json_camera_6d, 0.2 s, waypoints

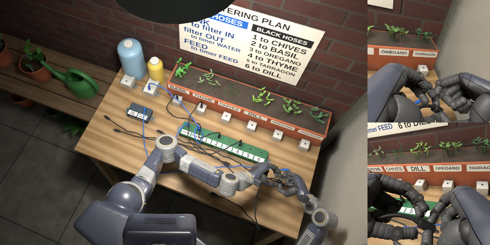R 381 242 1361, -70 4 72, 36 -85 39, 1, tips 18 35 106, 19 57 107, 6 45 63, -10 43 56, -22 42 51. L 367 228 1339, 75 50 43, -35 86 -37, 21, tips 15 -30 124, 23 -68 125, 6 -65 125, -10 -40 65, -21 -39 58. Base. Camera 2372, -2 -42 -91
{"right": {"position": [0.381, 0.242, 1.361], "rotation": [-0.623, -0.527, -0.578, 0.356, -0.849, 0.391], "gripper": 0.001, "thumb": [0.018, 0.035, 0.106], "index": [0.019, 0.057, 0.107], "middle": [0.006, 0.045, 0.063], "ring": [-0.010, 0.043, 0.056], "little": [-0.022, 0.042, 0.051]}, "left": {"position": [0.367, 0.228, 1.339], "rotation": [0.552, -0.125, -0.825, -0.355, 0.860, -0.367], "gripper": 0.021, "thumb": [0.015, -0.030, 0.124], "index": [0.023, -0.068, 0.125], "middle": [0.006, -0.065, 0.125], "ring": [-0.010, -0.040, 0.065], "little": [-0.021, -0.039, 0.058]}, "base": [0.000, 0.000, 0.000]}

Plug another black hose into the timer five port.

{"right": {"position": [0.381, 0.241, 1.361], "rotation": [-0.622, -0.527, -0.579, 0.356, -0.849, 0.391], "gripper": 0.000, "thumb": [0.019, 0.041, 0.104], "index": [0.019, 0.050, 0.104], "middle": [0.006, 0.045, 0.063], "ring": [-0.010, 0.043, 0.056], "little": [-0.021, 0.041, 0.052]}, "left": {"position": [0.367, 0.228, 1.338], "rotation": [0.549, -0.125, -0.826, -0.357, 0.859, -0.367], "gripper": 0.020, "thumb": [0.015, -0.031, 0.124], "index": [0.023, -0.066, 0.125], "middle": [0.006, -0.064, 0.125], "ring": [-0.010, -0.040, 0.065], "little": [-0.021, -0.039, 0.059]}, "base": [0.000, 0.000, 0.000]}
